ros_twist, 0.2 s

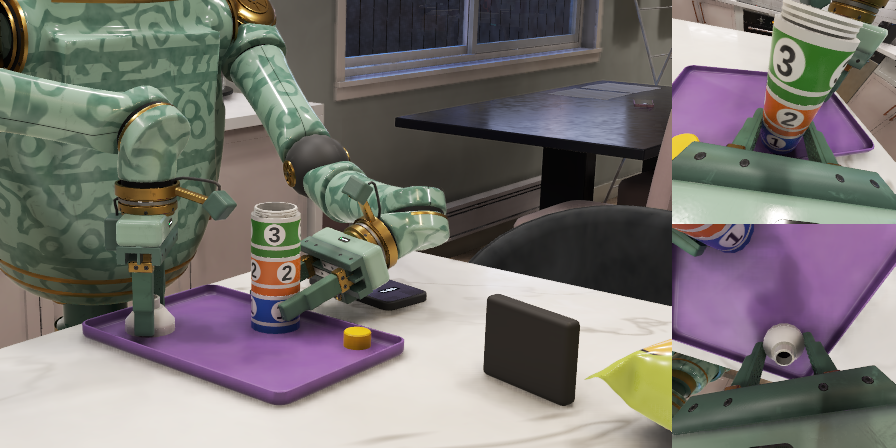R 427 -244 21, 0 -1 -100, 63 -77 0, 53. L 519 -138 33, -24 -91 -34, -97 26 -1, 53. Camera 1354 -1004 421, -63 73 -24, 75 66 2

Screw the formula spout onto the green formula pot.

right_twist: {linear: {x: 0.003, y: 0.000, z: 0.047}, angular: {x: 0.00, y: 0.00, z: 1.02}}
right_gripper: {position: 0.041}
left_twist: {linear: {x: 0.000, y: 0.000, z: 0.000}, angular: {x: 0.00, y: 0.00, z: 0.00}}
left_gripper: {position: 0.040}
